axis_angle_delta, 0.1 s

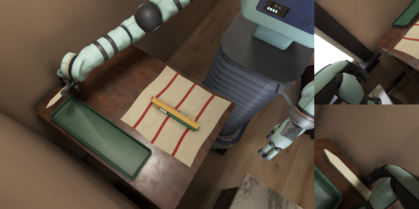R 590 -539 19, 0 0 -100, 2 -100 0, 58, tips 13 5 104, 18 75 105, 4 75 105. L 430 143 131, 0 0 -100, -100 -1 0, 42, tips 13 -12 104, 18 -66 105, 4 -67 105. Base. Camera 742 -34 703, -37 -24 -90, -58 82 2

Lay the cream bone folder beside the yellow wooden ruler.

right position: 0.1 0.0 -0.6; rotation: 0.40 -0.91 0.05 0.1; gripper: 5.6; thumb: 0.0 0.0 0.0; index: 0.0 -0.2 0.0; middle: 0.0 -0.2 0.0
left position: 0.0 0.0 0.0; gripper: 4.2; thumb: 0.0 0.0 0.0; index: 0.0 -0.1 0.0; middle: 0.0 0.0 0.0
base: 0.0 0.0 0.0
